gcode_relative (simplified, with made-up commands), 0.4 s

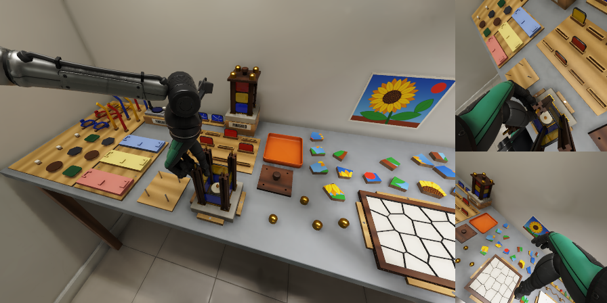R 408 -364 418, 1 0 -100, 100 -1 1, 96, tips 15 -12 123, 21 106 124, 4 106 125, -13 107 122, -28 104 102. L 451 131 106, -6 -46 -88, -14 -87 47, 2, tips 15 -37 125, 24 -55 125, 6 -55 126, -10 -42 58, -22 -40 53. Base. Head 9 33. Camera 161 13 460, 72 13 -68, 15 -99 -3

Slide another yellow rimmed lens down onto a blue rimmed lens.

T2 G91 G1 X0.0 Y0.0 Z0.0 A0.0 B0.0 C0.0 S3.8
T2 M100 (thumb) 0.1 11.0 3.1
T2 M100 (index) 0.2 -2.3 0.4
T2 M100 (middle) 0.2 -3.5 0.8
